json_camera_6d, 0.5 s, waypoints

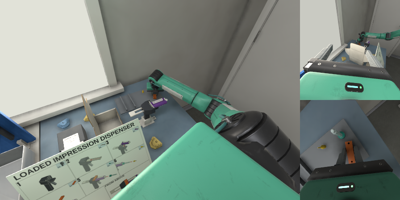R 34 -47 972, -1 40 92, 100 -1 1, 26. L -475 54 309, 50 -50 71, 83 50 -23, 110. Base. Head -40 47. Camera 697, 0 -69 -73
{"right": {"position": [0.034, -0.047, 0.972], "rotation": [-0.013, -0.917, 0.399, 1.000, -0.008, 0.015], "gripper": 0.026}, "left": {"position": [-0.475, 0.054, 0.309], "rotation": [0.241, -0.706, -0.666, 0.831, 0.504, -0.235], "gripper": 0.110}, "base": [0.000, 0.000, 0.000], "head": [-0.699, 0.813]}

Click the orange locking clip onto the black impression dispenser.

{"right": {"position": [0.033, -0.047, 0.972], "rotation": [-0.013, -0.917, 0.399, 1.000, -0.008, 0.015], "gripper": 0.019}, "left": {"position": [-0.475, 0.053, 0.309], "rotation": [0.241, -0.706, -0.666, 0.831, 0.505, -0.234], "gripper": 0.110}, "base": [0.000, 0.000, 0.000], "head": [-0.698, 0.813]}
